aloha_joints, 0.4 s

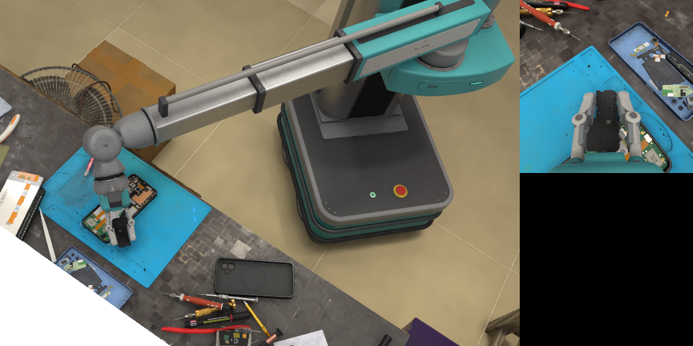R joints 73 223 212 51 -82 96, 463 -858 40, 77 9 -63, 12 -99 1, 24. Torso joints 423. Camera 982 -867 1227, -45 23 -86, 21 97 15
[1.280, 0.223, 0.212, 0.882, -1.438, 1.671, 0.35, 0.423]

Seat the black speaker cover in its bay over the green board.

[1.297, 0.262, 0.251, 0.840, -1.757, 1.402, 0.21, 0.422]
